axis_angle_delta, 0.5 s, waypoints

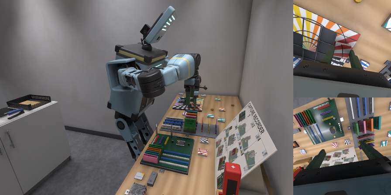R 396 -182 277, -1 0 -100, 0 100 0, 110. L 352 300 56, 1 0 -100, 22 -98 0, 46. Base. Camera 547 -1048 602, -41 85 -34, 91 41 -6

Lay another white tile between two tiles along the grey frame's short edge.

right position: 0.0 0.0 0.0
left position: -3.4 0.7 -1.3; rotation: 0.02 0.02 -1.00 9.5; gripper: 3.7
base: 0.0 0.0 0.0
